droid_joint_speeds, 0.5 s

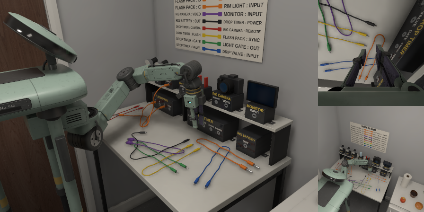R joints -31 114 74 100 -111 -98 -4, 671 -198 126, 12 -1 -99, 93 35 11, 25. Torso joints 573. Base. Camera -27 -970 630, 50 78 -37, 83 -56 -6

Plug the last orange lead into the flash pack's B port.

[0.82, -0.05, 0.31, -0.59, 0.21, 0.01, 0.48, 0.79, 0.000, 0.000, 0.000, 0.000]
